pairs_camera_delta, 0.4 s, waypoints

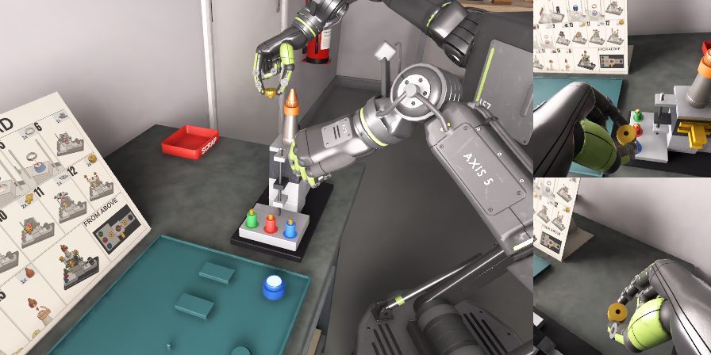R 9 -191 852, -8 99 8, -98 -9 14, 10, tips 15 29 124, 15 64 125, 7 45 63, -10 42 56, -22 41 51. L 73 -11 634, -5 50 87, 100 -3 8, 10, tips 16 -30 124, 16 -65 125, 7 -45 62, -10 -43 56, -22 -42 51. Base. Camera 507, 1 -85 -53

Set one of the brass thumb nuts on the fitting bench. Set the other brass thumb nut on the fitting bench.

R: position x=-42 y=+36 z=+118 rotation rx=+0.0 ry=-10.1 rz=-6.4 grip=-10 thumb thumb_x=+2 thumb_y=+12 thumb_z=-3 index index_x=+2 index_y=-14 index_z=-4 middle middle_x=+0 middle_y=+0 middle_z=+0 ring ring_x=+0 ring_y=+0 ring_z=+0 little little_x=+0 little_y=+0 little_z=+0 | L: position x=+16 y=+100 z=+35 rotation rx=+0.4 ry=-21.6 rz=-13.8 grip=-10 thumb thumb_x=+2 thumb_y=-13 thumb_z=-3 index index_x=+2 index_y=+14 index_z=-4 middle middle_x=+0 middle_y=+0 middle_z=+0 ring ring_x=+0 ring_y=+0 ring_z=+0 little little_x=+0 little_y=+0 little_z=+0 | base forward=+0 left=+0 turn_left=+0.0
